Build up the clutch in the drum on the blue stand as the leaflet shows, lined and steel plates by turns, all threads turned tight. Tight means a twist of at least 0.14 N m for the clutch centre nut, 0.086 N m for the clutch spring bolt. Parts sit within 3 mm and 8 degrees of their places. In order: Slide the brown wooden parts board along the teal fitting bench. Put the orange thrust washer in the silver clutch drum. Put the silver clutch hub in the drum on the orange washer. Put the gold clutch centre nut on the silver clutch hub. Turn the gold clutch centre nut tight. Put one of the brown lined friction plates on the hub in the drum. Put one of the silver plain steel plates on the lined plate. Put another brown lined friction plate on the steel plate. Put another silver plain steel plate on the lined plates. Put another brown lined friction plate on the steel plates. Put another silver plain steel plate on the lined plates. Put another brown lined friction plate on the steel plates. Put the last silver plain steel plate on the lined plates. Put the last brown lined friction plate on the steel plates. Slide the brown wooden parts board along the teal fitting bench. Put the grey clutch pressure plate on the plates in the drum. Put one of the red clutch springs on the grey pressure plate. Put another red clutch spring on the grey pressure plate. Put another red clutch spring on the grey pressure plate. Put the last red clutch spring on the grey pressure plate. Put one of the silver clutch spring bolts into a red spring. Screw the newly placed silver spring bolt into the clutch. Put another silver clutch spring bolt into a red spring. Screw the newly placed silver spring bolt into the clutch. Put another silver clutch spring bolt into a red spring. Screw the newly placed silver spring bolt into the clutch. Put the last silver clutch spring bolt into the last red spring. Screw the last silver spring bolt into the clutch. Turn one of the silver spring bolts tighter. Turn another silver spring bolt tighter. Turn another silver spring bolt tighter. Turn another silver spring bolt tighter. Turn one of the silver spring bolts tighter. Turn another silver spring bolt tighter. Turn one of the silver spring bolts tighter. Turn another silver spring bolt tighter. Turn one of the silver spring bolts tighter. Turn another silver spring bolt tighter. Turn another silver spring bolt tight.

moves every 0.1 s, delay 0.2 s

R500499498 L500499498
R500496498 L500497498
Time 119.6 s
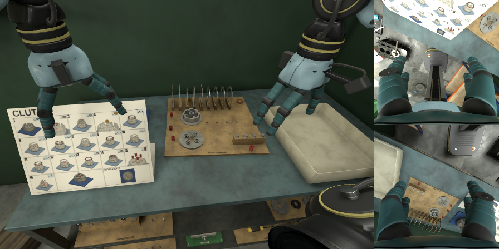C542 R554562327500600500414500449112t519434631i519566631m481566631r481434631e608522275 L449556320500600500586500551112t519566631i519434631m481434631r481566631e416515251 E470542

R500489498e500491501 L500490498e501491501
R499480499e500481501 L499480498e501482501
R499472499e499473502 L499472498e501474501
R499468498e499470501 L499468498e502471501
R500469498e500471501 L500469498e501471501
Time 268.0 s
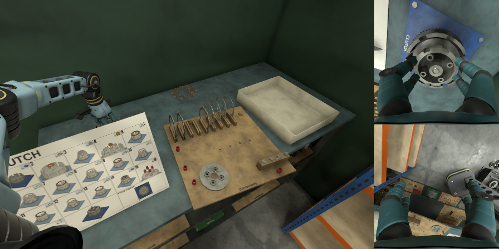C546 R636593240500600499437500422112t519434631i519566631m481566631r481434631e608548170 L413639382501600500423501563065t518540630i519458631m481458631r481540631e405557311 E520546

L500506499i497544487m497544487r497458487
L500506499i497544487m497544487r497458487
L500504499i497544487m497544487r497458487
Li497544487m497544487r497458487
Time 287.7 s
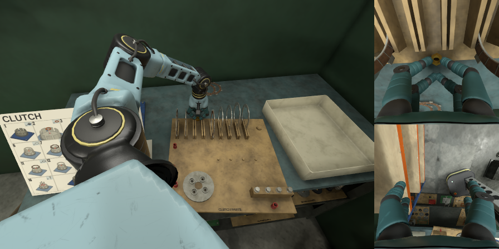C549 R612592154500600500402500479112t519434631i519566631m481566631r481434631e546547116 L512653398501600509400501508012t518514629i519486630m481495629r481504630e462556352 E559549

L500476511
L500457514
L496442512
L482436507500495500500
L464439503500490500500
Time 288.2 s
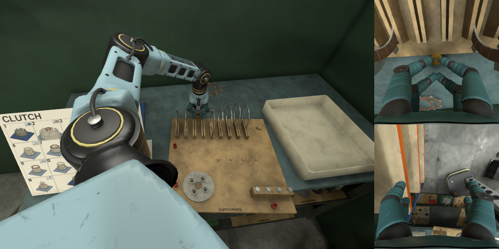C549 R612592154500600500402500479112t519434631i519566631m481566631r481434631e546547116 L512645401501600509400501508012t518514629i519486630m481495629r481504630e459554352 E559549

L442456500499483500500
L425474499499478500500
L414489498499474501500
L409497497499473501500
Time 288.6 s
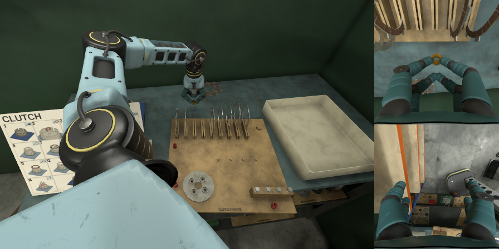C549 R612592154500600500402499479112t519434631i519566631m481566631r481434631e546547116 L502628403501600509400501497012t518514629i519486630m481495629r481504630e444553347 E559549

L408500497499472501500e452514464
L407500497499472501500
L407500497499472501500
L407501497500472501500
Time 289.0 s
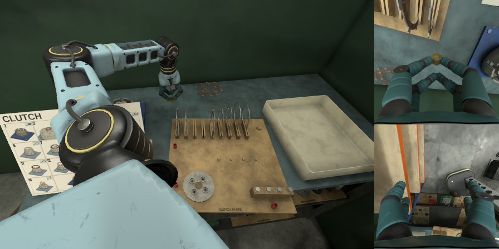C549 R612592154500600500402500479112t519434631i519566631m481566631r481434631e547547116 L475626402499600508405501469012t518514629i519486630m481495629r481504630e428557336 E559549

L407501498500472501500e474508469
L408501498501472501500e479508474
L411500497501473501500
L417502497501475501500
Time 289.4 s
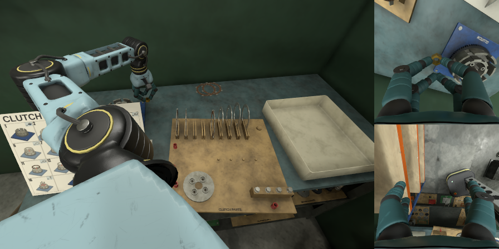C549 R612592154500600500402500479112t519434631i519566631m481566631r481434631e547547116 L446627402496600507418501443012t518514629i519486630m481495629r481504630e420560327 E559549

L436508497500481501500
L457514498500487501500
L477513499
hold
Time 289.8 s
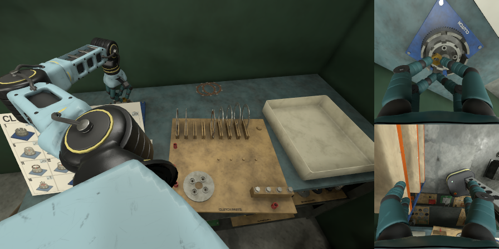C549 R612592154500600500402500479112t519434631i519566631m481566631r481434631e547547116 L423628401495600506434501424012t518514629i519486630m481495629r481504630e417561323 E559549

L496503500
hold
hold
hold
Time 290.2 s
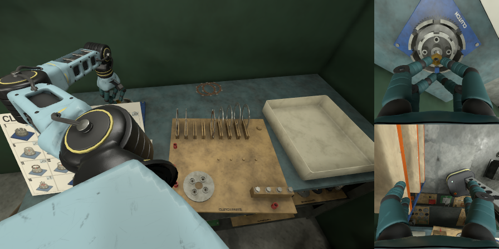C549 R612592154500600500402500479112t519434631i519566631m481566631r481434631e547547116 L419631401494600506438501422012t518514629i519486630m481495629r481504630e417561323 E559549

L500500499
L501501499
L501502499501500499500
L501504499t501475486i499541470
L500505499
L500506499500500499500
